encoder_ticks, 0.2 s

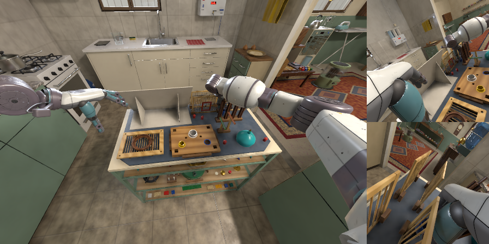R joints 94 47 -78 78 46 -105 125, 802 -461 58, 0 0 -100, -12 -99 0, 13, tips 21 35 153, 23 81 155, 9 54 87. L joints 115 72 -91 122 90 -36 10, 647 181 280, 8 -29 -95, -72 65 -25, 119, tips 21 14 152, 30 -130 154, 6 -130 154. Torso joints 451. Base. Head -14 46. Camera 209 -19 629, 68 -16 -72, -24 -97 0
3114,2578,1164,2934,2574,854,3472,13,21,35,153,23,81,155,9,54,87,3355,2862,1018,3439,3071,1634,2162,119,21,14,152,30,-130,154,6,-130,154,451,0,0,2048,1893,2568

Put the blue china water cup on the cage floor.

3130,2583,1155,2941,2585,846,3472,0,23,47,150,25,68,152,9,54,83,3355,2862,1018,3439,3071,1634,2162,119,21,14,152,30,-130,154,6,-130,154,451,0,0,2048,1893,2568
